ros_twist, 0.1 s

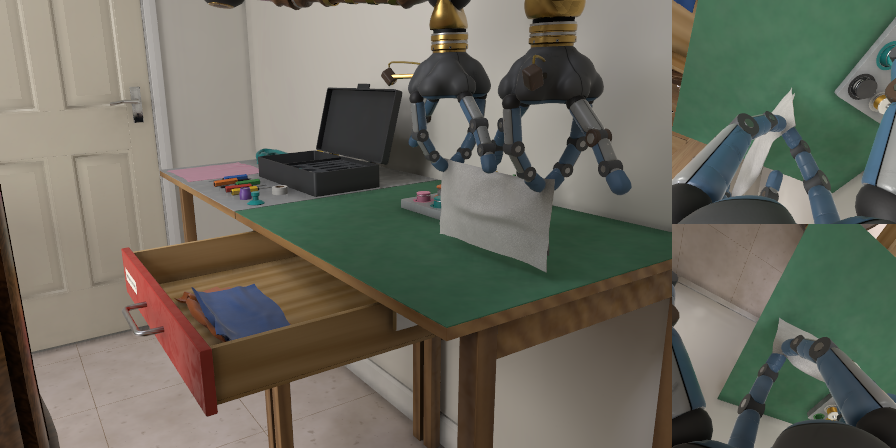R 650 -84 970, 0 0 -100, 37 93 0, 195, tips 0 -148 155, 9 0 177, 0 136 163, -10 0 178. L 680 125 970, 0 0 -100, 37 93 -1, 195, tips 0 148 155, 9 0 178, 0 -138 162, -10 0 177. Base. Camera -70 -560 1134, 58 78 -26, 80 -60 -3

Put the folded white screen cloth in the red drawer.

right_twist: {linear: {x: -0.008, y: 0.002, z: 0.023}, angular: {x: 0.00, y: 0.00, z: 0.00}}
right_gripper: {position: 0.195}
right_thumb: {thumb_x: 0.000, thumb_y: 0.000, thumb_z: 0.000}
right_index: {index_x: 0.000, index_y: 0.000, index_z: 0.000}
right_middle: {middle_x: 0.000, middle_y: 0.000, middle_z: 0.000}
right_ring: {ring_x: 0.000, ring_y: 0.000, ring_z: 0.000}
left_twist: {linear: {x: -0.004, y: 0.005, z: 0.013}, angular: {x: 0.00, y: 0.00, z: 0.00}}
left_gripper: {position: 0.195}
left_thumb: {thumb_x: 0.000, thumb_y: 0.000, thumb_z: 0.000}
left_index: {index_x: 0.000, index_y: 0.000, index_z: 0.000}
left_middle: {middle_x: 0.000, middle_y: 0.000, middle_z: 0.000}
left_ring: {ring_x: 0.000, ring_y: 0.000, ring_z: 0.000}
cmd_vel: {linear: {x: 0.000, y: 0.000}, angular: {z: 0.00}}
